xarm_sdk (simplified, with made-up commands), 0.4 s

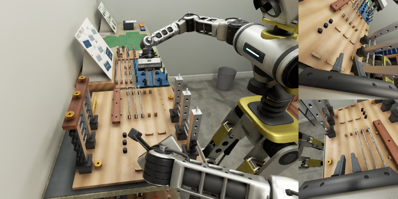R 433 -219 951, -1 71 -70, 100 0 0, 18. L 456 178 951, -16 -78 -61, -85 -20 48, 29. Base. Camera 538 584 1419, -10 -82 -57, -99 12 -1
right.set_servo_cartesian([432.7, -219.2, 951.1, -179.7, -45.5, 90.1])
right.set_gripper_position(139)
left.set_servo_cartesian([455.8, 178.4, 950.6, 141.8, -39.2, -50.2])
left.set_gripper_position(225)
base.move(0.0, 0.0, 0.0)

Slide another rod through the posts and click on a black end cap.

right.set_servo_cartesian([480.1, -289.7, 931.1, -179.8, -45.3, 90.1])
left.set_servo_cartesian([500.9, 121.0, 938.0, 159.8, -31.4, -63.0])
